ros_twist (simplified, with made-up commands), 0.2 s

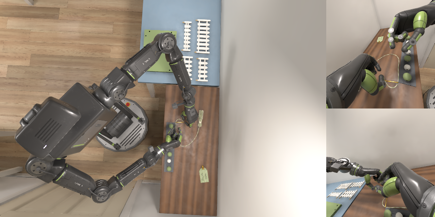R 381 298 153, -43 82 -37, 80 54 26, 6, tips 15 32 124, 15 62 125, 6 44 75, -10 40 66, -22 40 59. L 389 372 74, -1 -36 -93, -97 23 -8, 4, tips 18 -33 106, 18 -61 108, 6 -44 74, -10 -40 66, -21 -39 60. Base. Camera 326 243 1263, -7 8 -99, 73 69 0

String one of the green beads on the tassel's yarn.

right_twist: {linear: {x: 0.000, y: 0.000, z: 0.000}, angular: {x: 0.00, y: 0.00, z: 0.00}}
right_gripper: {position: 0.006}
right_thumb: {thumb_x: 0.000, thumb_y: 0.000, thumb_z: 0.000}
right_index: {index_x: 0.000, index_y: 0.000, index_z: 0.000}
right_middle: {middle_x: 0.000, middle_y: 0.000, middle_z: 0.000}
right_ring: {ring_x: 0.000, ring_y: 0.000, ring_z: 0.000}
right_little: {little_x: 0.000, little_y: 0.000, little_z: 0.000}
left_twist: {linear: {x: -0.007, y: -0.008, z: -0.015}, angular: {x: 0.22, y: 0.16, z: -0.63}}
left_gripper: {position: 0.004}
left_thumb: {thumb_x: 0.000, thumb_y: 0.000, thumb_z: 0.000}
left_index: {index_x: 0.000, index_y: 0.000, index_z: 0.000}
left_middle: {middle_x: 0.000, middle_y: 0.000, middle_z: 0.000}
left_ring: {ring_x: 0.000, ring_y: 0.000, ring_z: 0.000}
left_little: {little_x: 0.000, little_y: 0.000, little_z: 0.000}
cmd_vel: {linear: {x: 0.000, y: 0.000}, angular: {z: 0.00}}
